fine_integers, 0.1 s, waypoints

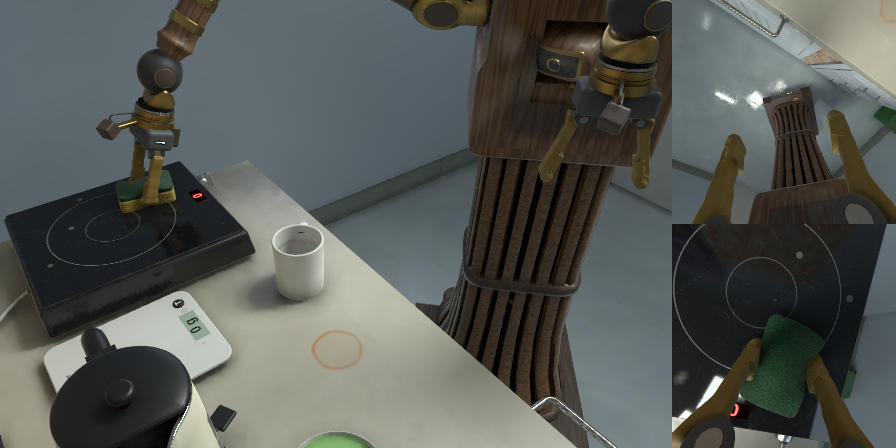R 334 -729 89, 25 -24 -94, -71 -71 0, 51. L 430 -27 245, 0 0 -100, 0 -100 0, 100. Camera 1098 -239 630, -79 -15 -60, -18 98 -1
33427,-72921,8910,27442,-11343,4914,5123,42960,-2659,24464,-31395,-13,16,10000

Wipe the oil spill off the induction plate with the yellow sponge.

35759,-69907,8693,27460,-11357,4843,5010,43003,-2734,24498,-31401,-11,-2,10000
